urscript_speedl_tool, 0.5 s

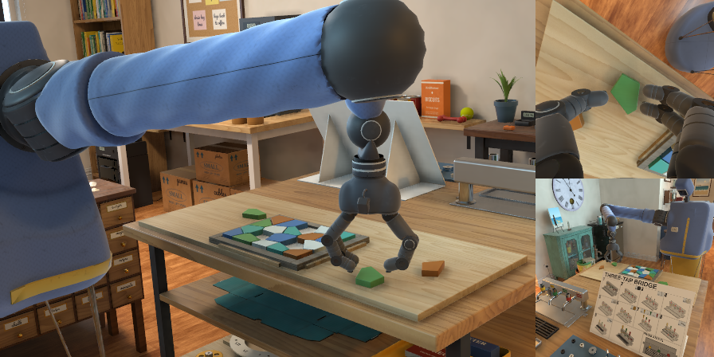R 161 458 1183, -1 100 1, -94 -1 34, 49, tips 0 -36 160, 15 35 161, -15 35 161. Camera 1341, -1 23 97, 100 6 0

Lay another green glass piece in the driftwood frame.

speedl(in_tool([-0.003, -0.002, 0.032, 0.00, 0.00, 0.00]), a=5)
rq_move(211)
set_thumb([0.000, 0.015, -0.004])
set_index([0.000, -0.015, -0.002])
set_middle([0.000, -0.015, -0.002])
